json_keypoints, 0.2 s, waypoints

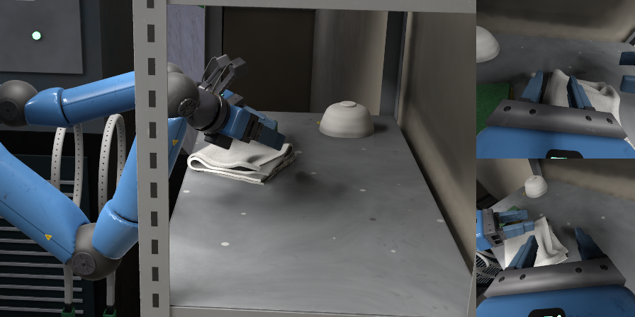R 539 -549 1460, 88 5 -48, 5 -100 0, 75. L 639 -459 1426, 44 -82 -35, -88 -47 0, 49. Camera -360 -1473 1885, 64 69 -34, 74 -67 2
{"right": {"points": [433.2, -554.8, 1517.5, 536.1, -501.9, 1460.4, 540.9, -596.4, 1460.1]}, "left": {"points": [585.9, -360.5, 1467.7, 609.0, -475.7, 1425.7, 669.5, -443.2, 1425.9]}}

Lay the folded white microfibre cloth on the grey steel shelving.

{"right": {"points": [433.1, -554.7, 1517.6, 536.0, -501.8, 1460.5, 540.8, -596.3, 1460.2]}, "left": {"points": [585.9, -349.2, 1488.7, 604.2, -466.4, 1445.5, 673.6, -429.1, 1445.4]}}
